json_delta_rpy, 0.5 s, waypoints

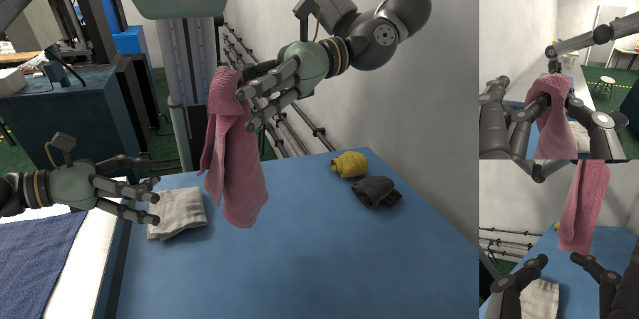R 529 -104 1076, -28 94 -20, 96 29 4, 32, tips 0 -26 145, 23 103 129, 0 24 146, -23 103 129. L 540 65 1230, 7 -98 -18, -100 -7 0, 1, tips 0 12 146, 23 -78 145, 0 -7 147, -23 -83 143. Base. Camera 904 4 1378, -77 14 -62, 19 98 -2

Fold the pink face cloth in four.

{"right": {"position": {"x": 12.3, "y": 34.7, "z": -8.2}, "rotation": {"roll": 4.3, "pitch": -2.0, "yaw": 9.7}, "grip": 0.21, "thumb": {"thumb_x": 0.0, "thumb_y": 2.0, "thumb_z": 0.3}, "index": {"index_x": 0.0, "index_y": 0.6, "index_z": -0.7}, "middle": {"middle_x": 0.0, "middle_y": -1.8, "middle_z": 0.5}, "ring": {"ring_x": 0.0, "ring_y": 0.1, "ring_z": 0.2}}, "left": {"position": {"x": -1.9, "y": -0.4, "z": 0.7}, "rotation": {"roll": 0.0, "pitch": -0.1, "yaw": -0.1}, "grip": 0.00, "thumb": {"thumb_x": 0.0, "thumb_y": -26.3, "thumb_z": -14.6}, "middle": {"middle_x": 0.0, "middle_y": 38.0, "middle_z": -25.5}, "ring": {"ring_x": 0.0, "ring_y": -4.9, "ring_z": -3.6}}}
